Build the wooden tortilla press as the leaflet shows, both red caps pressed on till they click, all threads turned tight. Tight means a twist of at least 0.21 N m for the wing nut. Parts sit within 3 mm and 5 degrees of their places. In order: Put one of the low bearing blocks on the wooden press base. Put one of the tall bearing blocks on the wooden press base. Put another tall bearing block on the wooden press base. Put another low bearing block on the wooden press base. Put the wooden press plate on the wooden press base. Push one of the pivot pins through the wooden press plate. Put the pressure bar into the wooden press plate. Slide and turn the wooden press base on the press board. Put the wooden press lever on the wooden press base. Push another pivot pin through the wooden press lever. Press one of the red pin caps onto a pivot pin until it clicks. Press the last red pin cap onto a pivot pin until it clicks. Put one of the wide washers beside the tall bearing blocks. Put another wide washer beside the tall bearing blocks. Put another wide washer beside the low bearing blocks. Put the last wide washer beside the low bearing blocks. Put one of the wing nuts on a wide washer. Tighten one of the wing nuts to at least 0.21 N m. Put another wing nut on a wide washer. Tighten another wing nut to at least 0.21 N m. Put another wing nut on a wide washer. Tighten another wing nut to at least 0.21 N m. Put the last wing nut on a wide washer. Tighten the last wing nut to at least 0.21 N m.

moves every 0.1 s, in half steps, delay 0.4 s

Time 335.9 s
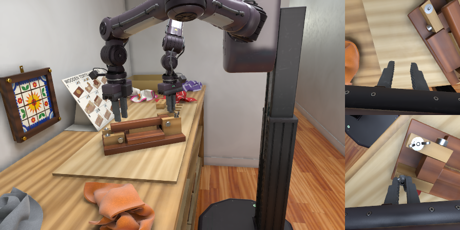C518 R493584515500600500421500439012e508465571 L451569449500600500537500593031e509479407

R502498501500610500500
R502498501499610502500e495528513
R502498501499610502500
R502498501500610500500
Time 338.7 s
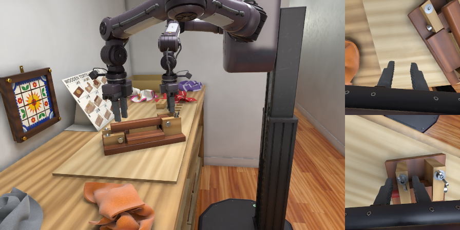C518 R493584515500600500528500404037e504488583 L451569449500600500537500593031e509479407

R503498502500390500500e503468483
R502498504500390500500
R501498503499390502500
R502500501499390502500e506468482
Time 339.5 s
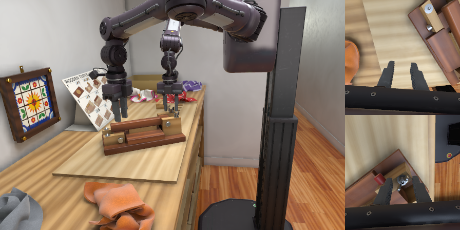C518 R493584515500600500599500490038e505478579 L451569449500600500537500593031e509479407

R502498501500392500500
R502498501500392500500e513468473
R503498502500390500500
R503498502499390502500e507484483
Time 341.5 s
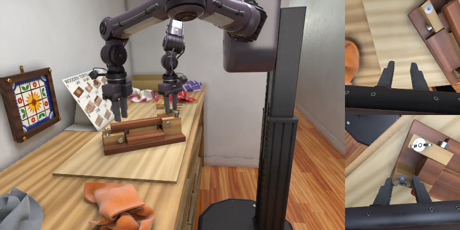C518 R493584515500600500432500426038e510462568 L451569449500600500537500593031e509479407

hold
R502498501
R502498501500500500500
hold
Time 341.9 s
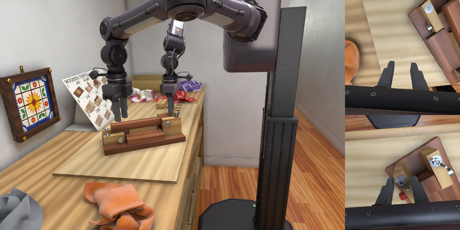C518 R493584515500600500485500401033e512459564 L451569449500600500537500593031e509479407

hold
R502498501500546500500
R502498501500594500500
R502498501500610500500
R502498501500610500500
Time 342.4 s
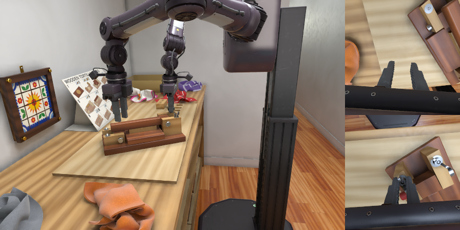C518 R493584515500600500485500401012e512459564 L451569449500600500537500593031e509479407

R502498501500610500500
R502498501500610500500
R502498501500610500500
R502498501500610500500
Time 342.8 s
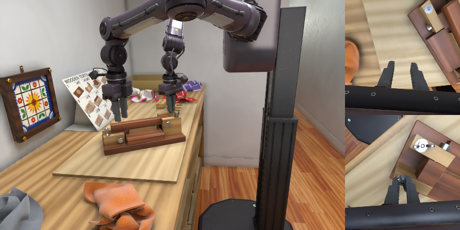C518 R493584515500600500428500431012e509463569 L451569449500600500537500593031e509479407

R502498501499610502500e493530517
R502498501499610502500
R502498501500610500500
R502498501500610500500
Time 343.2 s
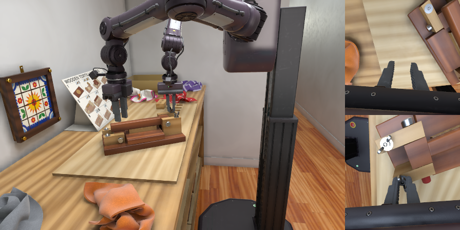C518 R493584515500600500400500496012e506471574 L451569449500600500537500593031e509479407

R502498501499610502500
R502498501499610502500
R502498501500610500500e497528505
R502498501500610500500e499510502
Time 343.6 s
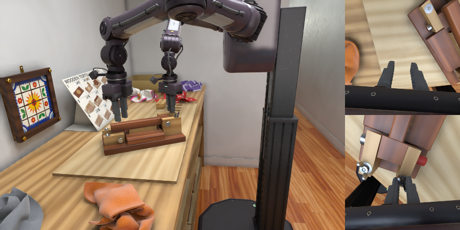C518 R493584515500600500438500579012e505478579 L451569449500600500537500593031e509479407

R502498501500610500500e499504497
R502498501500608500500e500500500
R502498501500608500500e500500500
R502498501500610500500e500496496
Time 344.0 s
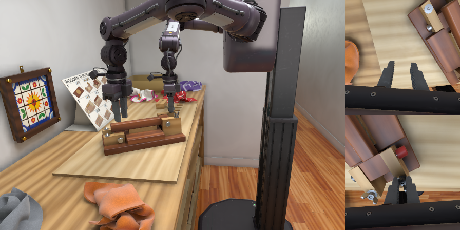C518 R493584515500600500517500599012e504486582 L451569449500600500537500593031e509479407

R502498501500610500500e499500497
R502498501500610500500e499500497
R502498501500612500500e499504497
R502498501500610500500e500496496
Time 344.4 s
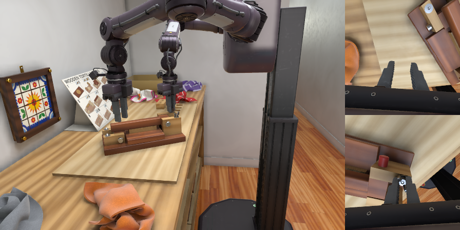C518 R493584515500600500584500554012e504486582 L451569449500600500537500593031e509480407

R502498501500610500500e500498496
R502498501500610500500
R502498501500610500500e499506497
R502498501500602500526
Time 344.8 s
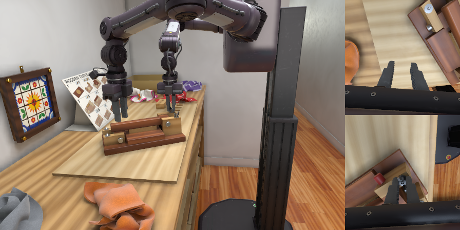C518 R493584515500600500596500473012e504486582 L451569449500600500537500593031e509479407

R502498501500564500500e499504497
hold
hold
hold
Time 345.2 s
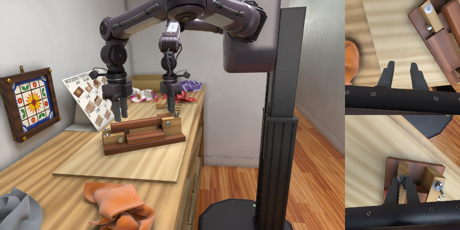C518 R493584515500600500546500411012e504487582 L451569449500600500537500593031e509479407

hold
R505500503500492500500
R503500502500458500500
R502498501500420500500
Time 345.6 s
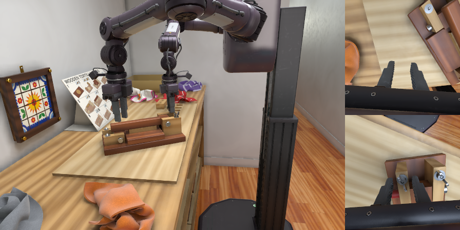C518 R493584515500600500528500404036e504487582 L451569449500600500537500593031e509479407

R503498499500402500500e502470485
R503498502500398500500
R503498502500398500500
R503498502500398500500e504472486
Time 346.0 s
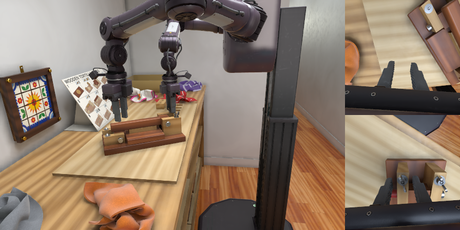C518 R493584515500600500549500413038e504486582 L451569449500600500537500593031e509479407

R503498502500398500500
R502498501499398502500e507468481
R502500501500398500500
R502498501500398500500
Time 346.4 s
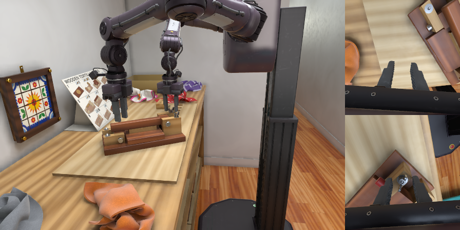C518 R493584515500600500596500471038e504480579 L451569449500600500537500593031e509479407

R502498501500400500500e508472479
R502498504500400500500
R503498502500398500500e511468476
R503500502498406499462
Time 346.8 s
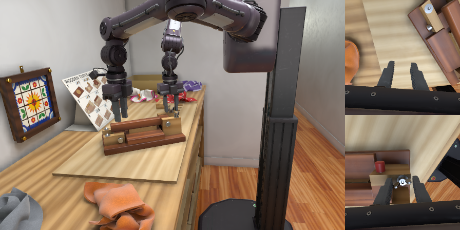C518 R493584515500600501588500547038e506473575 L451569449500600500537500593031e509479407

R503500502500442500500
R502498501500480500500
hold
R501498503
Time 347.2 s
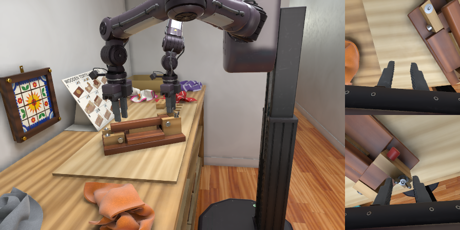C518 R493584515500600500540500592038e508466571 L451569449500600500537500593031e509479407

hold
hold
hold
hold
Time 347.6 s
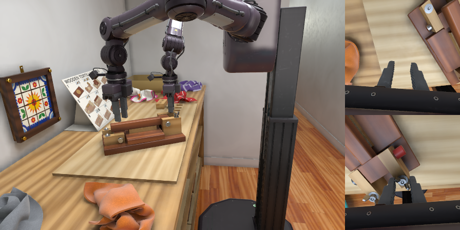C518 R493584515500600501515499599019e509465569 L451569449500600500537500593031e509479407

hold
R502498501499544502500e495512504
R502500501499586502500
R502500501499602502500
R502500501499604502500e488534521
R502500501500604500500
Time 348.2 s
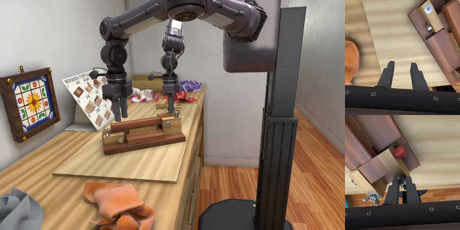C518 R493584515500600500515499599012e509465569 L451569449500600500537500593031e509479407

R502500501500602500500
R502500501500602500500e493532517
R502500501499604502500
R502500501499604502500
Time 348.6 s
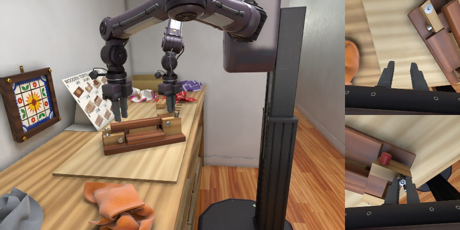C518 R493584515500600500576500565012e506470574 L451569449500600500537500593031e509479407

R502500501500604500500e495530513
R502498501500604500500
R502498501500598500500
R502498501499562502500
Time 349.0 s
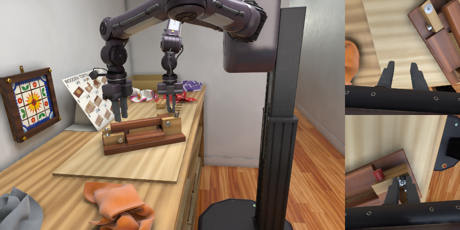C518 R493584515500600500600500503012e505478578 L451569449500600500537500593031e509479407

R502498501499524502500
hold
hold
R502498501500502500518
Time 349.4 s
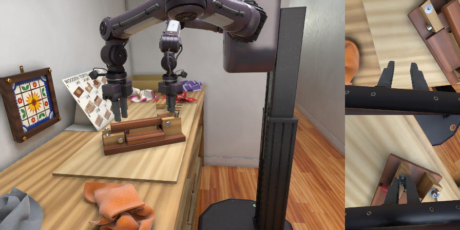C518 R493584515500600501568500427012e504484581 L451569449500600500537500593031e509479407

R502498501500500500500
hold
hold
hold
R503500502
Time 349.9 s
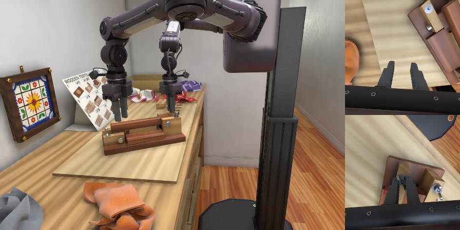C518 R493584515500600501562500421012e504485581 L451569449500600500537500593031e509479407

hold
hold
hold
R503480502
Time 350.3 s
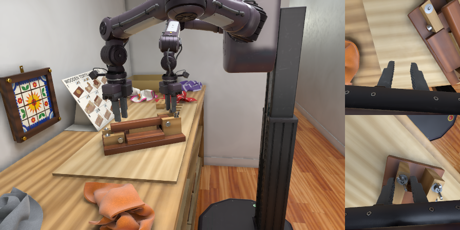C518 R493584515500600501561500421030e504485581 L451569449500600500537500593031e509479407

R502462504500498500491e504474505
R501448510500492500500e507466516
R502446520498484499500e512454519
R501468542500464500500e516458532
R501496563500446500500e517474542
R498512575500436500500e519486555
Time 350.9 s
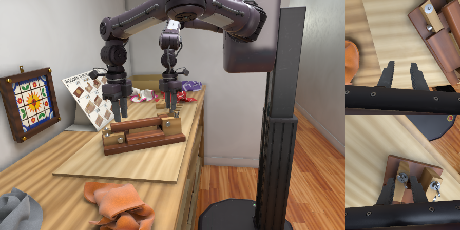C518 R493582515500600501561501421030e504482582 L451569449500600500537500593031e509479407

R498518580500432500500e521488556
R500520581500430500500e523488552
R500520581500430500500e525490549
R498520580500430500500e526490547
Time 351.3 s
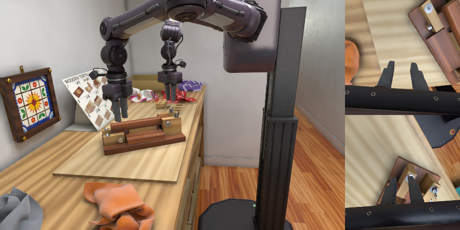C518 R493574523500600500580500440021e508474589 L451569449500600500537499593031e509479407

R498520580500428500500
R498520580500428500500
R500520581500430500500e531514555
R498520580500430500500e534538566
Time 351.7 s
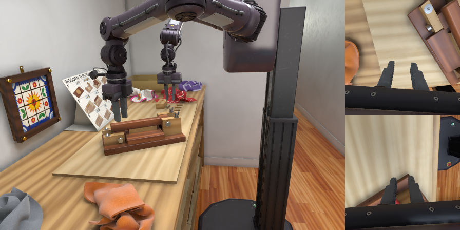C518 R492578539500600500598500481021e513471602 L451569449500600500537500593031e509479407

R499520582502428501500e536542562
R499520582502428501500e539540557
R500520581500430500500e544540555
R498520580500430500500e545536549
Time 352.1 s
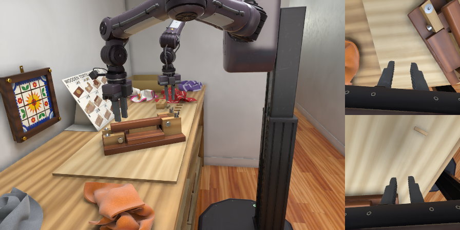C518 R491582556500600500594500535021e520471613 L451569449500600500537499593031e509479407

R498520580500428500500e543536541
R499520578500428500500e542534536
R498520580500430500500e539532529
R498520580501430503500e535524523
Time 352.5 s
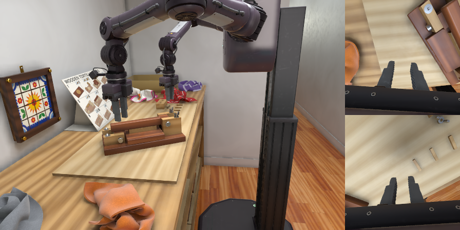C518 R490588576500600500558500582021e529480627 L451569449500600500537500593031e509479407

R497520577501430503500e535520523
R497518572500434500500e524518514
R500516564500442500500e515508506
R499510546500458500500e512506507
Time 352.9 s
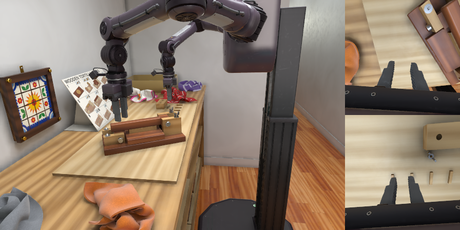C518 R490592591501600500514500599021e539488635 L451569449500600500537500593031e509480407

R498504527502474501500e505514503
R503504511502488501500
R503500502500496500500
hold
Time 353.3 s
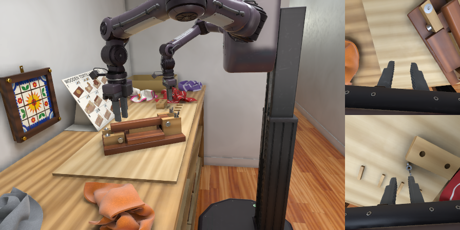C518 R489597609500600500460500592021e546491639 L451570449500600500537500593031e509480407

hold
R503500499
hold
hold
